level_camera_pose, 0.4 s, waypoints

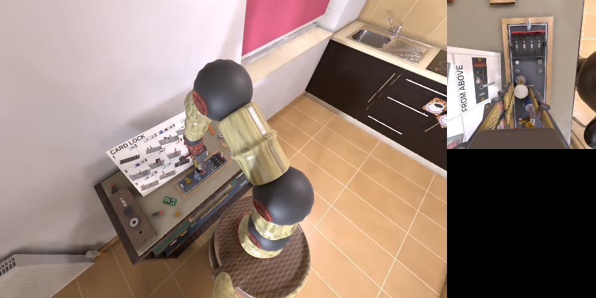R -126 842 425, 0 100 0, 67 0 -74, 37. Base. Camera 901, 0 84 54, 100 0 0
R469711356500600500567500426037 B500500500

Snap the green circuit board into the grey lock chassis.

R464694350500600500576500435037
